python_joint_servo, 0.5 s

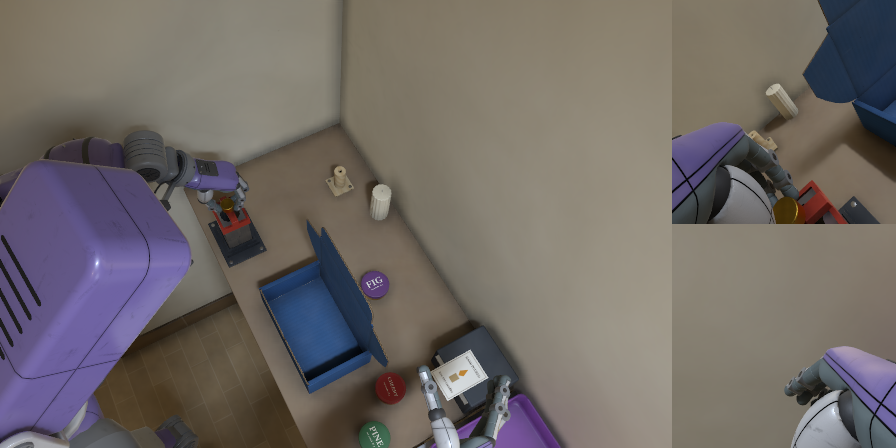R joints 8 23 29 139 -134 52 -79, 452 -286 385, 73 68 9, 67 -68 -30, 96, tips 15 -12 123, 21 106 124, 4 106 125, -13 107 122. L joints 26 58 -15 117 54 -63 7, 442 270 149, 0 1 -100, -91 42 0, 20, tips 18 -32 123, 25 -67 126, 5 -65 125, -10 -43 55. Torso joints 489. Base. Camera 196 -296 1177, 33 33 -89, 73 -68 1
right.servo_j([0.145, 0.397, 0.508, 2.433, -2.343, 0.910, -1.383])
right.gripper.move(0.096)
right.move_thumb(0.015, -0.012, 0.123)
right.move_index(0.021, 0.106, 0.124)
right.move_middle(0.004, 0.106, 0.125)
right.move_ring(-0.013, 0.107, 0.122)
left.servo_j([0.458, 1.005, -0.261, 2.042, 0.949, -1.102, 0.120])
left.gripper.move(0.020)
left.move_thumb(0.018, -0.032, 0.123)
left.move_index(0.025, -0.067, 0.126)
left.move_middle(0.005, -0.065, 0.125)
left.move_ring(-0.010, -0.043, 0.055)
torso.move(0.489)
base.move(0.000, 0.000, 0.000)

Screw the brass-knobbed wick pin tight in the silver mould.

left.servo_j([0.485, 1.024, -0.250, 2.067, 0.985, -1.137, 0.127])
left.gripper.move(0.036)
left.move_thumb(0.017, -0.021, 0.124)
left.move_index(0.024, -0.076, 0.126)
left.move_middle(0.005, -0.076, 0.125)
left.move_ring(-0.010, -0.042, 0.059)
